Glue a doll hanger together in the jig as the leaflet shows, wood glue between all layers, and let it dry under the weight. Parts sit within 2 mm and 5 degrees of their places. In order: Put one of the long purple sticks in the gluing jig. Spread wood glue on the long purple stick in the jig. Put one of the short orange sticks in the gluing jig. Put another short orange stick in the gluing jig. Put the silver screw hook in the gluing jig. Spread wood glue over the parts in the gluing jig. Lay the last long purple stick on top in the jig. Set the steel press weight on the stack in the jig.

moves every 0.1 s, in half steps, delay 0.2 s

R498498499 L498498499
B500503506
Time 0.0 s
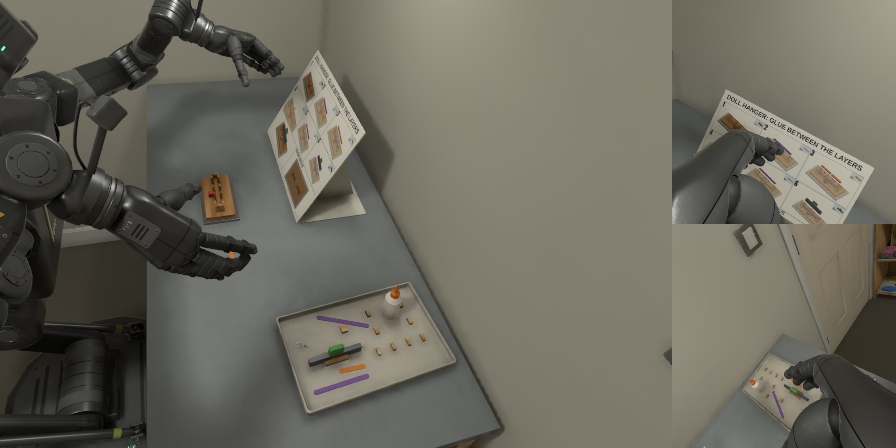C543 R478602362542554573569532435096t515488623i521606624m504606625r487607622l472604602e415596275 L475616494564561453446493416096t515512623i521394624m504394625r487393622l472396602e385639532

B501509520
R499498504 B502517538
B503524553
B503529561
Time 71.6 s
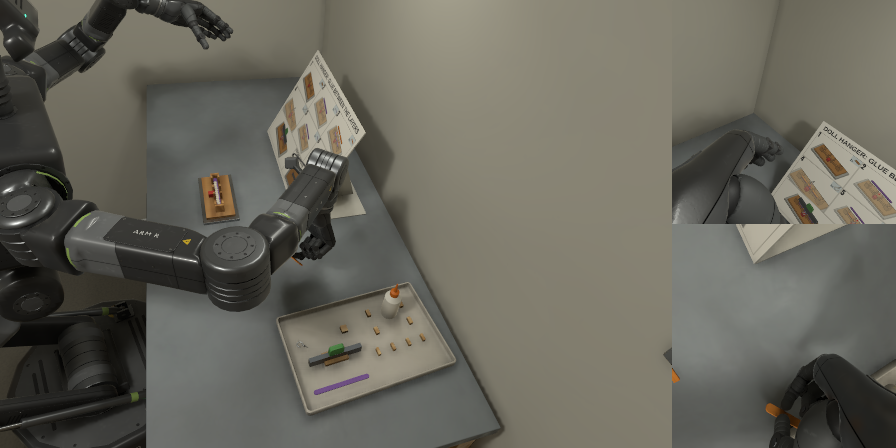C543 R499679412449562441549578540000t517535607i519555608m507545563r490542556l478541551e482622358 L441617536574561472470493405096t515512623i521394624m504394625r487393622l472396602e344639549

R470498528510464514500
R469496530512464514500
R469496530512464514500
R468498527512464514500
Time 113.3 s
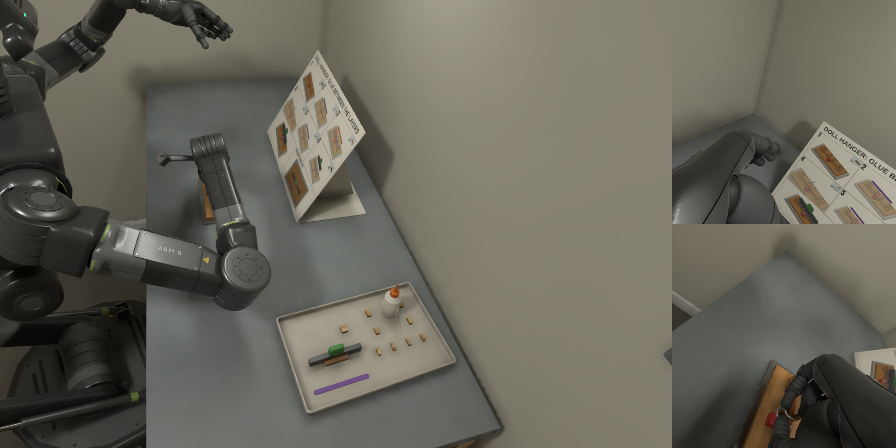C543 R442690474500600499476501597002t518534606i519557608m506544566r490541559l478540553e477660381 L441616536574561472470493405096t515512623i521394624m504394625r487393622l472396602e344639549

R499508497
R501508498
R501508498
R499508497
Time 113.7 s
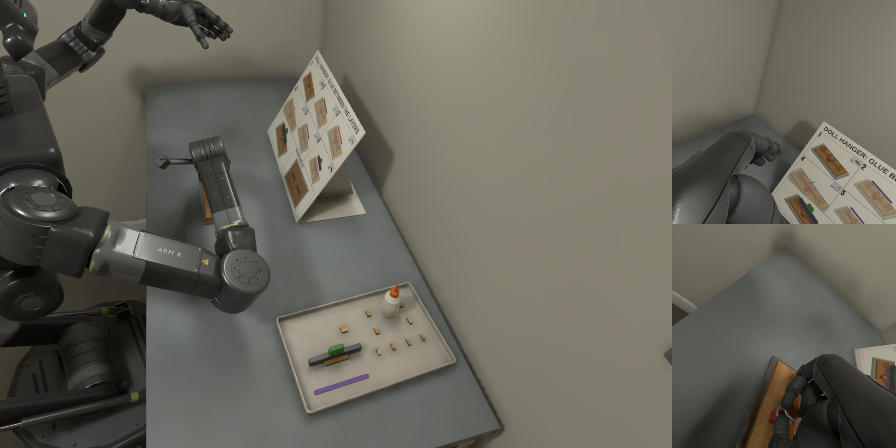C543 R442691474501600500478500597002t518534606i519557608m506544566r490541559l478540553e477661380 L441616536574561472470493405096t515512623i521394624m504394625r487393622l472396602e344639549

R499504497
hold
hold
hold
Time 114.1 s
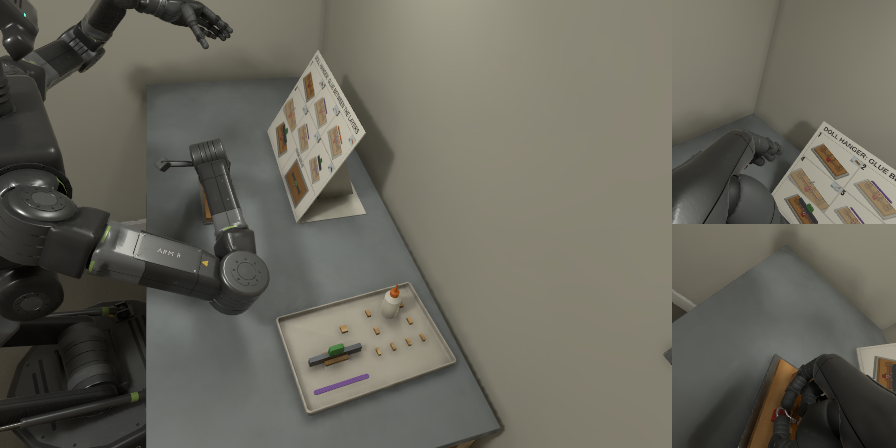C543 R442693474501600500478500597002t518534606i519557608m506544566r490541559l478540553e476662380 L441616536574561472470493405096t515512623i521394624m504394625r487393622l472396602e344639549

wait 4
Rt500502499i500497499
Rt500501500i500499500
Rt500499500i500501500
R501498498t500498500i500502500
Rt500497500i500503500
Rt500497500i500505500m500500501r500500501l500500501
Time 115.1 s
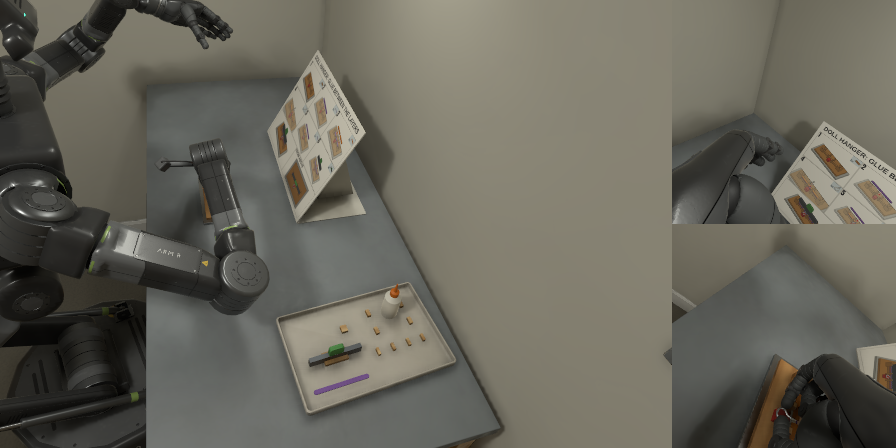C543 R442693474501600500478500597003t518533606i519557608m506544566r490541559l478540553e476662380 L441616536574561472470493405096t515512623i521394624m504394625r487393622l472396602e344639549

Rt500499500m500500502
hold
R499496497i499501500m500499502r500500502l500500502
R499490497499500502500m500499504
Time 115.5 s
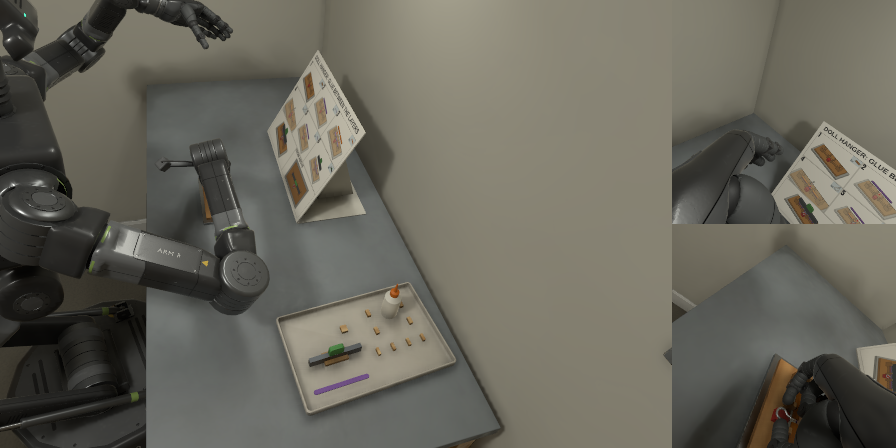C543 R442693474501600500478501597008t518530606i519562608m506544568r490541560l478540554e476662380 L441616536574561472470493405096t515512623i521394624m504394625r487393622l472396602e344639549

R496484492m500499504r500500502
R493486483m500500503r500500502l500500502
R487494475m500500502
R486500472r500500502
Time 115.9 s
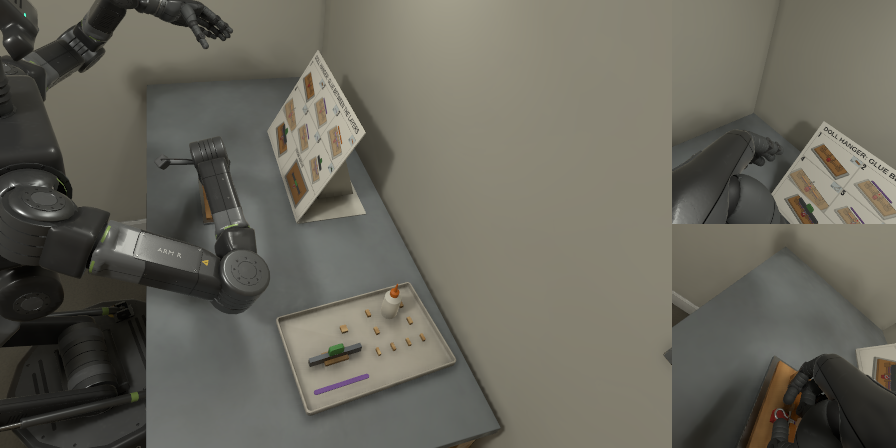C543 R442691473500600499478501597008t518531606i518563608m506543572r490541562l478540556e477661380 L441616536574561472470493405096t515512623i521394624m504394625r487393622l472396602e344639549

R487504475m500500501l501500501
R495510484r500500502
R498514493r500499501
R503510499r500499501l500499501
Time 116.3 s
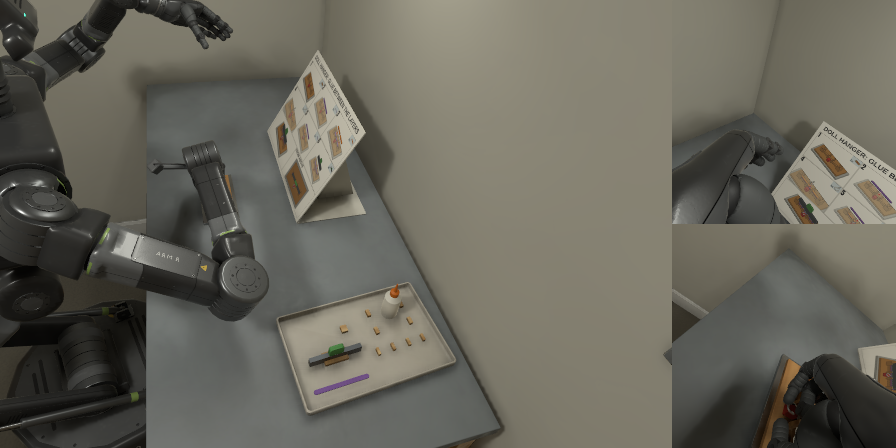C543 R439692469500600499478501597008t518531606i518563608m506543573r490541564l478540558e477661377 L441616536574561472470493405096t515512623i521394624m504394625r487393622l472396602e344639549

R506504500r500499501
R506498500502500501500
R504498499m500500501l500500501
R503498499
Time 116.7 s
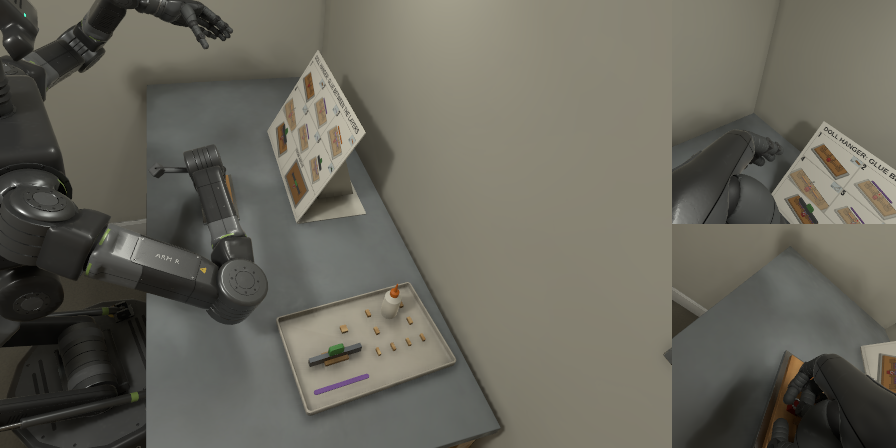C543 R440694469500600499478501597008t518531606i518563608m506543573r490540566l478539559e476662375 L441616536574561472470493405096t515512623i521394624m504394625r487393622l472396602e344639549

R501498498
R497494497
R495488496
R494476498
